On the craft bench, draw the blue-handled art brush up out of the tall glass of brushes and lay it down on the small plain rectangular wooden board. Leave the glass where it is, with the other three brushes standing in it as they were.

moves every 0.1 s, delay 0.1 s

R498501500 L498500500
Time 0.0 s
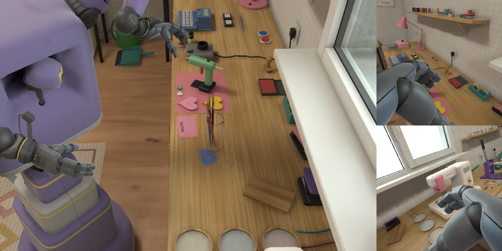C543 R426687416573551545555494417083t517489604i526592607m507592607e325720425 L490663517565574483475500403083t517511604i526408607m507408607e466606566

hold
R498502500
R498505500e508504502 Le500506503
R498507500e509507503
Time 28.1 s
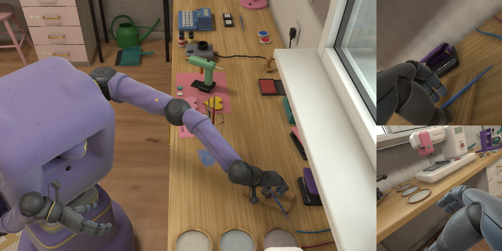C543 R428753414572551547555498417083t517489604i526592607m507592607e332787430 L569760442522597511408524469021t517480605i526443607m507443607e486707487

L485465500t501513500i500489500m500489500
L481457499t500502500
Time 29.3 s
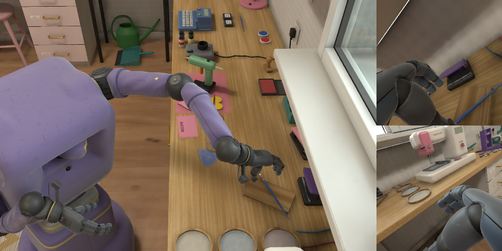C543 R428753414572551547555498417083t517489604i526592607m507592607e332787430 L558734441522597511408524469061t516498606i526422607m507422607e488689496

hold
hold
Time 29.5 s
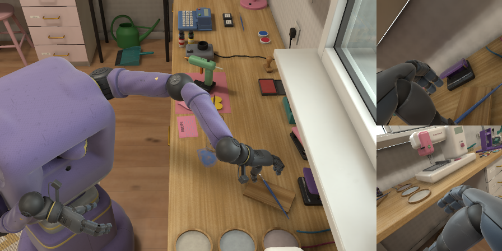C543 R428753414572551547555498417083t517489604i526592607m507592607e332787430 L558734441522597511408524469060t516498606i526422607m507422607e488689496

hold
hold
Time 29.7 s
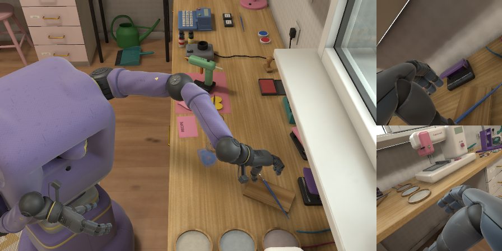C543 R428753414572551547555498417083t517489604i526592607m507592607e332787430 L558734441522597511408524469060t516498606i526422607m507422607e488689496

hold
hold
hold
hold
L498500501
done
